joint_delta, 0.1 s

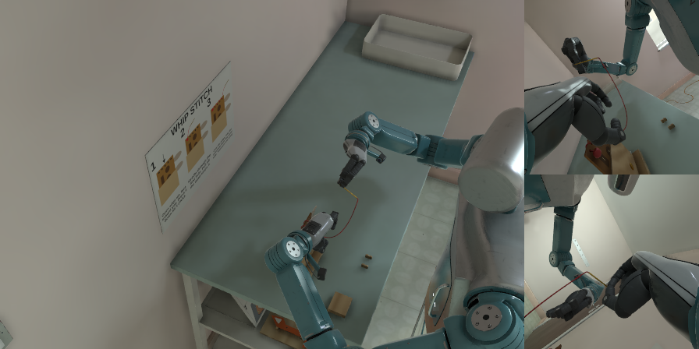R joints 30 42 -10 120 124 -55 -71, 421 -110 322, 32 81 -50, -22 58 79, 0, tips 18 39 106, 19 51 108, 7 44 65. L joints 61 17 -51 87 108 -71 -53, 426 -55 195, -23 -46 -86, 20 84 -50, 16, tips 17 -25 107, 18 -68 108, 6 -44 74. Torso joints 282. Base. Camera 351 828 1339, 19 -66 -72, -96 -27 0

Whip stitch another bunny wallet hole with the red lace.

R466470475422517454469500t500506497i501494497m500501499 L500500500499500500499499t500500500i500500500m500500499 B500500500
